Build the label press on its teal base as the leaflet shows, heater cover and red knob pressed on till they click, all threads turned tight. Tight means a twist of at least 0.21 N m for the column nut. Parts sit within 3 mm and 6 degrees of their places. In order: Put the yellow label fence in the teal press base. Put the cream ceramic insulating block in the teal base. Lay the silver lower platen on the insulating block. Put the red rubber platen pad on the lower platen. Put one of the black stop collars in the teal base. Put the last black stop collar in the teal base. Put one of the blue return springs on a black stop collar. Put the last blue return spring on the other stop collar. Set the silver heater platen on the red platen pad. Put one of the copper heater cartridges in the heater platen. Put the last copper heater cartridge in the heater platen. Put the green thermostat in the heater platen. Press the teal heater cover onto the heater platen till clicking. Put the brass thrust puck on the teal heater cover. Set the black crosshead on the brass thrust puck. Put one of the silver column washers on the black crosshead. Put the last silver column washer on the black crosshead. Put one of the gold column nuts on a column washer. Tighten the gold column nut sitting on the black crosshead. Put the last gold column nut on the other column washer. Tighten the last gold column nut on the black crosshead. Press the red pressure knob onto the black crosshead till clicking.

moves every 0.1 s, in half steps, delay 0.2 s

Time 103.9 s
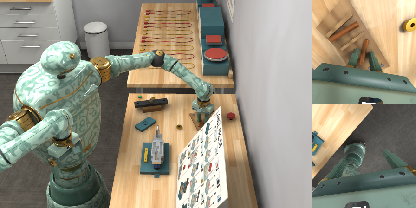C537 R411752488500600500445500416110e350721458 L552833640500600501417499556030e493748671

hold
hold
hold
hold
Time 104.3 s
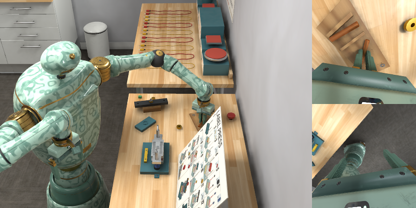C537 R411752488500600500445500416110e350721458 L552833640500600501417499556011e493748671

hold
L499482501
L499462499500504500500
L494446495500520500500
L486438485500538500500
L474438472500550500500
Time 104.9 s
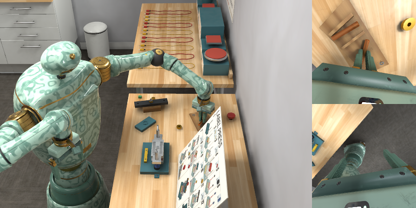C537 R411752488499600500445500416110e350721458 L552829640500600501418500557011e492747673

L464442457500560500500
L457448449501564501500
L454454440501564501500
L454460437500564500500
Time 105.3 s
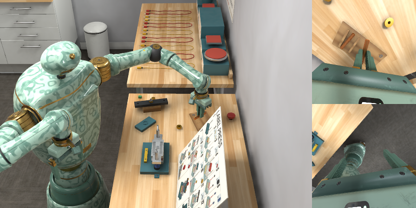C537 R411752488499600500445500416110e350721458 L547816634501600501443500582011e490743677

L454464435500566500500
L454466432500564500500
L454470432500562500500e516486474
L454472432501564501500
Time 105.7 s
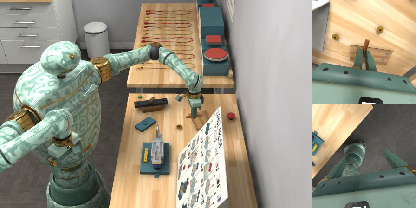C537 R411752488499600500445500416110e350721458 L537806620502600501489499599011e490741676

L454474432501564501500
L452478430499564501500
L451480432499564501500
L448486432500564500500
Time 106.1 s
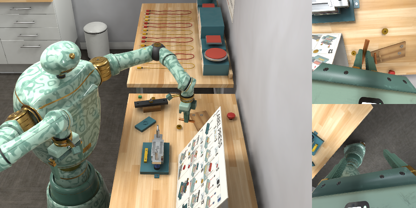C537 R411752488499600500445500416110e350721458 L527800605502600501538499593011e494738670

L447494434500564500500
L443504438500564500500
L439512442500562500500
L435522450500562500500
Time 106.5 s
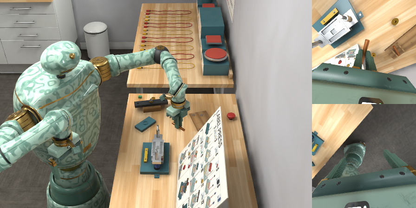C537 R411752488499600500445500416110e350721458 L515797590501600500577499563011e498738661

L437532457500562500500
L446538468497556500500
L459540477497546500500
L475536489500530500500
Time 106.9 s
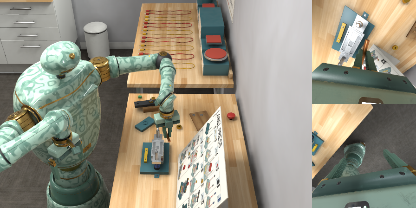C537 R411752488499600500445500416110e350721458 L501802578501600500598499520011e500742651

L490528496500512500500
L497516500
L501504501500500500500
hold
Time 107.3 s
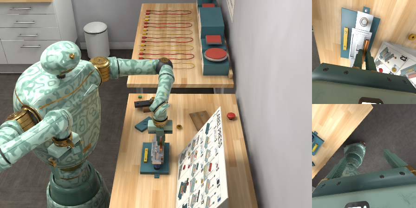C537 R411752488500600500445500416110e350721458 L495810575501600499600499496011e501747648

hold
L499502501503500500500
L499506501
L499508501503498500500
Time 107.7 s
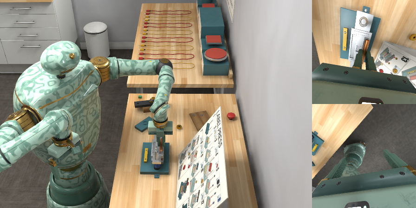C537 R411752488500600500445500416110e350721458 L496811575501600499600499496011e500748648

L499512501
L500512500
L499512499
hold
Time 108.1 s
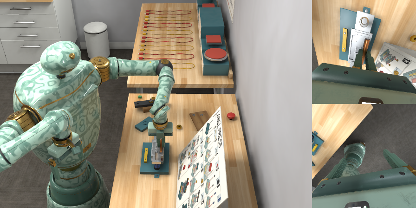C537 R411752488500600500445500416110e350721458 L496813575501600501600499497011e501749647

hold
hold
L499500501500500500519
hold
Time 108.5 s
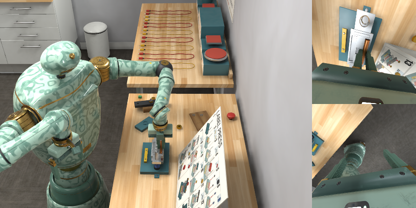C537 R411752488500600500445500416110e350721458 L495815575501600501600499497011e501750647

hold
hold
L500496500
L501482501
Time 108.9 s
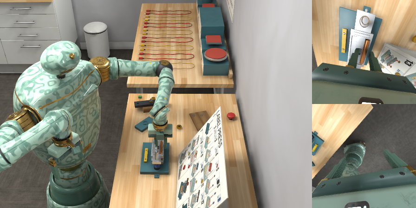C537 R411752488500600500445500416110e350721458 L495815575500600501600500497029e500750647

L506466503
L525454511500498500500
L548450524500496500540
L570454541500496500540
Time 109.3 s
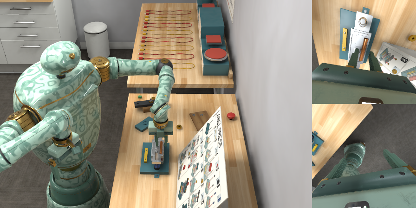C537 R411752488500600500445500416110e350721458 L497810575501600501600499497030e501747647

L585462555500496500540
L587478565500494500535
L585496573500494500500
L581516581500494500500
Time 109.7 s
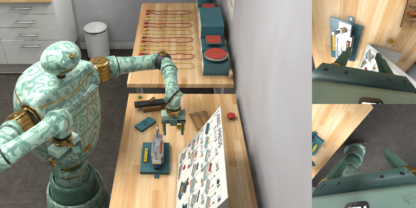C537 R411752488500600500445500416110e350721458 L513801585500600500600500500086e499743655

L575530581501494499500
L574542579501494499500
L573548574
L577550567499496499500
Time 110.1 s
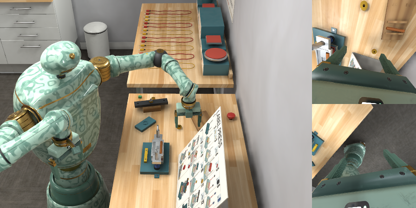C537 R411752488500600500445500416110e350721458 L531805603500600501600500505098e496744665

L581546562500494497500
L577540552500494497500
L569532540501496499500
L549522523
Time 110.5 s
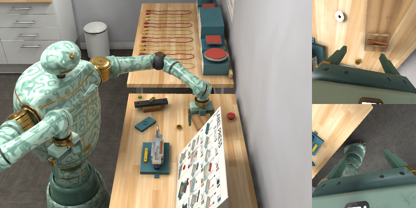C537 R411752488500600500445500416110e350721458 L548816617499600501600501508098e495749666

L530516511500498497500
L513508504
hold
hold
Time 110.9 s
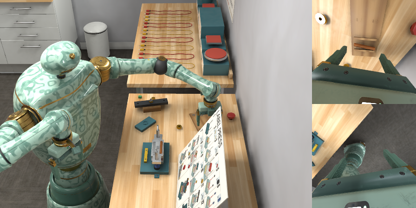C537 R411752488500600500445500416110e350721458 L557821622499600501599501510098e497752660

hold
L500514500e503498497
L500530500500498500500
L500540500
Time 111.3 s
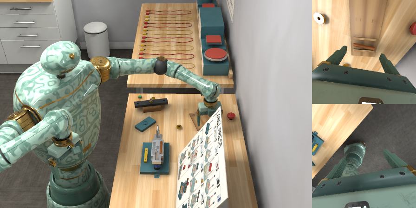C537 R411752488500600500445500416110e350721458 L557821622499600501599500510098e497752660

L500544500
L500534500
L497520500
L499508499
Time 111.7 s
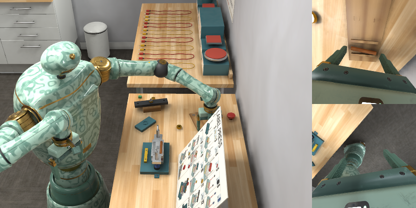C537 R411752488500600500445500416110e350721458 L557831622499600501599501511098e497755658

hold
hold
L499498501500500500460
L499498501500500500460
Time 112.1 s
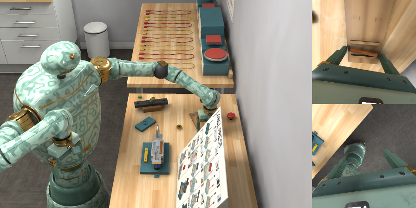C537 R411752488500600500445500416110e350721458 L557832622499600501599501511098e497756657

L499500501500500500460
L500500500500500500490
L500500500500500500490
L500500500500500500490
hold
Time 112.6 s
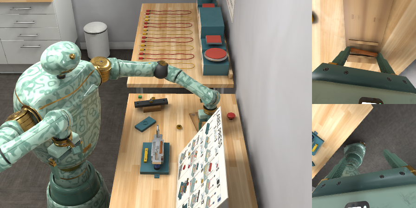C537 R411752488500600500445500416110e350721458 L557832622499600501599500511079e497756657

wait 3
L499480501
L496458499500502500500
L483436492500516500500
L462420485500534500500
L438416474500546500500
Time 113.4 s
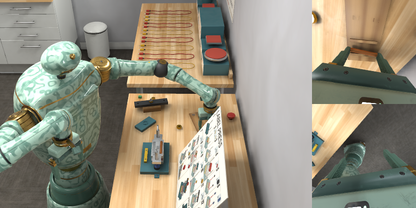C537 R411752488499600500445500416110e350721458 L557828622500600501599500510079e497755659

L419420465501550501500
L407426457501552501500
L404434454500552503500
L400440453500554503500
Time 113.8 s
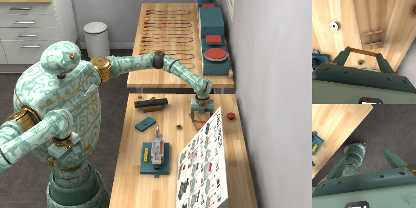C537 R411752488499600500445500416110e350721458 L545810616502600501598499479079e494747669

L398444452500554503500
L394448448500554503500e505476491
L394452445500554503500
L393458442501554501500
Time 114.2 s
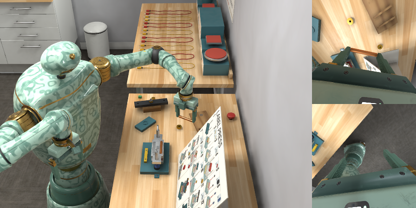C537 R411752488499600500445500416110e350721458 L524797606502600500582498443079e493743672

L396466439501554501500
L396480434501554501500
L400498429500554503500
L424536429500554503500
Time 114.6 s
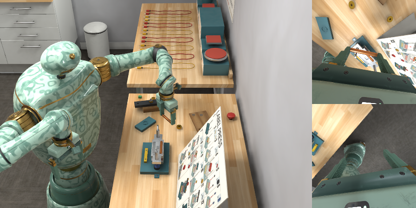C537 R411752488499600500445500416110e350721458 L502787594502600500553499415079e496739666

L451570435500552500500
L486588453499548501500
L511586475497540500500
L514566491499522499500
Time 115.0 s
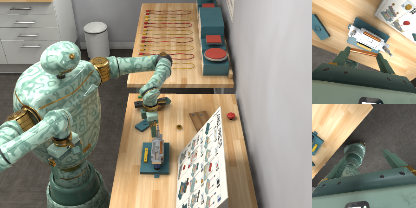C537 R411752488499600500445500416110e350721458 L485795578501600500515500401079e501744649

L507544498
L500522500
hold
hold
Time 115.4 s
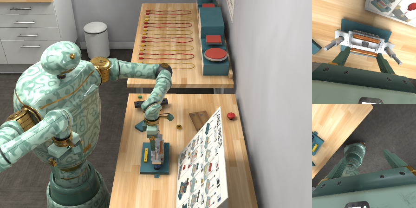C537 R411752488500600500445500416110e350721458 L487809575501600500497500400079e500755647

hold
L500506500
L499512501
L499514501
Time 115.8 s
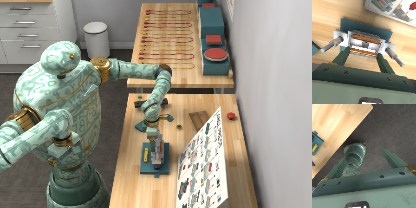C537 R411752488500600500445500416110e350721458 L487810575501600500497500400079e500755647

L499514501
L497510500
hold
hold
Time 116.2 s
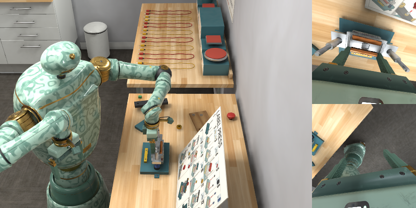C537 R411752488499600500445500416110e350721458 L486814575501600500497500400079e499757647

hold
L501498501500500500510
L500498500500500500508
hold
hold
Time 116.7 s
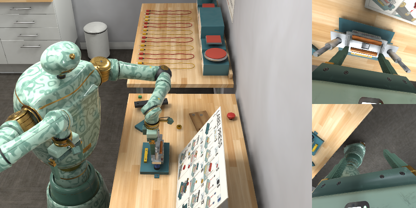C537 R411752488500600500445500416110e350721458 L487814575501600500497500400089e499758647

L499490501
L499472501
L491446508500494500500
L476422518500484500500
